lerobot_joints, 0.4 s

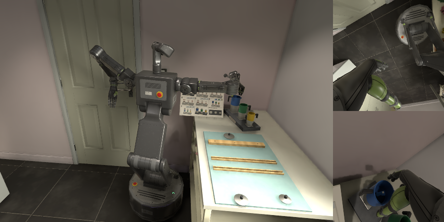R joints 19 92 -16 90 67 -66 46, 435 -617 192, -1 0 -100, 75 -66 -1, 94, tips 15 -8 124, 24 101 125, 6 102 125, -10 40 66, -21 39 59. L joints 16 133 -61 138 115 -70 31, 24 379 162, -88 -37 -30, -21 -25 94, 96, tips 15 12 123, 21 -106 124, 4 -106 125, -13 -107 122, -28 -104 102. Torso joints 459. Base. Camera -1320 -438 785, 88 23 -42, 27 -96 2
{"right_j1.pos": 19.2, "right_j2.pos": 92.3, "right_j3.pos": -15.8, "right_j4.pos": 90.2, "right_j5.pos": 66.7, "right_j6.pos": -66.4, "right_j7.pos": 45.8, "right_grip.pos": 98, "right_thumb_x.pos": 14.9, "right_thumb_y.pos": -7.7, "right_thumb_z.pos": 124.3, "right_index_x.pos": 24.0, "right_index_y.pos": 101.3, "right_index_z.pos": 125.4, "right_middle_x.pos": 6.1, "right_middle_y.pos": 101.5, "right_middle_z.pos": 125.1, "right_ring_x.pos": -10.1, "right_ring_y.pos": 40.2, "right_ring_z.pos": 66.0, "right_little_x.pos": -21.3, "right_little_y.pos": 39.2, "right_little_z.pos": 59.5, "left_j1.pos": 15.5, "left_j2.pos": 133.1, "left_j3.pos": -60.7, "left_j4.pos": 138.2, "left_j5.pos": 115.4, "left_j6.pos": -69.6, "left_j7.pos": 31.3, "left_grip.pos": 100, "left_thumb_x.pos": 15.0, "left_thumb_y.pos": 12.0, "left_thumb_z.pos": 123.1, "left_index_x.pos": 21.1, "left_index_y.pos": -105.7, "left_index_z.pos": 124.2, "left_middle_x.pos": 4.0, "left_middle_y.pos": -106.2, "left_middle_z.pos": 125.3, "left_ring_x.pos": -12.5, "left_ring_y.pos": -106.9, "left_ring_z.pos": 121.5, "left_little_x.pos": -28.1, "left_little_y.pos": -104.4, "left_little_z.pos": 102.2, "t1.pos": 459.4, "forward.pos": 0.0, "left.pos": 0.0, "turn_left.pos": 0.0}

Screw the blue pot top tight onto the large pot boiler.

{"right_j1.pos": 25.3, "right_j2.pos": 94.5, "right_j3.pos": -24.8, "right_j4.pos": 77.9, "right_j5.pos": 100.9, "right_j6.pos": -54.8, "right_j7.pos": -10.8, "right_grip.pos": 98, "right_thumb_x.pos": 14.9, "right_thumb_y.pos": -7.8, "right_thumb_z.pos": 124.8, "right_index_x.pos": 24.0, "right_index_y.pos": 101.4, "right_index_z.pos": 125.4, "right_middle_x.pos": 6.1, "right_middle_y.pos": 101.3, "right_middle_z.pos": 125.1, "right_ring_x.pos": -10.2, "right_ring_y.pos": 40.2, "right_ring_z.pos": 65.9, "right_little_x.pos": -21.0, "right_little_y.pos": 39.1, "right_little_z.pos": 59.5, "left_j1.pos": 15.4, "left_j2.pos": 133.0, "left_j3.pos": -60.7, "left_j4.pos": 138.2, "left_j5.pos": 115.3, "left_j6.pos": -69.5, "left_j7.pos": 31.5, "left_grip.pos": 100, "left_thumb_x.pos": 15.0, "left_thumb_y.pos": 12.0, "left_thumb_z.pos": 123.1, "left_index_x.pos": 21.1, "left_index_y.pos": -105.7, "left_index_z.pos": 124.2, "left_middle_x.pos": 4.0, "left_middle_y.pos": -106.2, "left_middle_z.pos": 125.3, "left_ring_x.pos": -12.5, "left_ring_y.pos": -106.9, "left_ring_z.pos": 121.5, "left_little_x.pos": -28.1, "left_little_y.pos": -104.4, "left_little_z.pos": 102.2, "t1.pos": 460.0, "forward.pos": -0.2, "left.pos": 0.1, "turn_left.pos": 0.0}
